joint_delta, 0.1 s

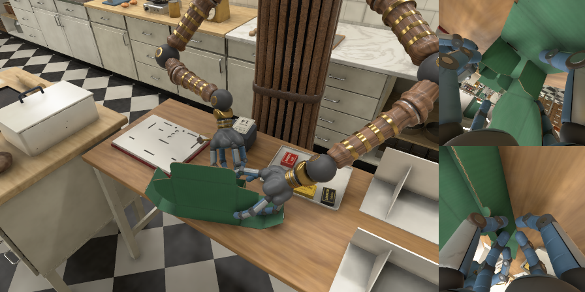R joints 59 44 -114 113 20 -60 -72, 614 -29 57, 49 33 -81, -73 66 -17, 27, tips 0 -24 179, 23 0 179, 0 23 179, -22 2 178. L joints 45 70 -118 82 129 -30 -83, 703 60 78, 12 -75 -65, -2 65 -76, 144, tips 0 80 179, 83 -5 179, 0 -84 179, -85 0 179. Torso joints 519. Base. Camera 1333 276 863, -69 -33 -65, -41 91 -3

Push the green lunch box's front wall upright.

R497499503499498496502501t500499501i500500501m500499501r499499501 L503491491502498517514503t500504500i490505500m500509500r511500500 T499 B500500500
